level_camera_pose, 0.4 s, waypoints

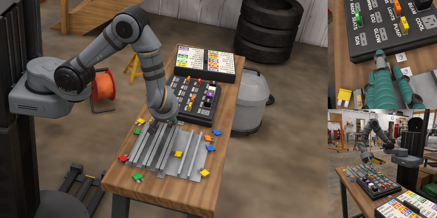R 115 898 1297, 18 71 68, 93 -35 11, 44. Base. Camera 927, 6 55 83, 99 -11 0
R529724574518571568593465511044 B500500500

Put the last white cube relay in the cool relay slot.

R529724574518572567593465512022
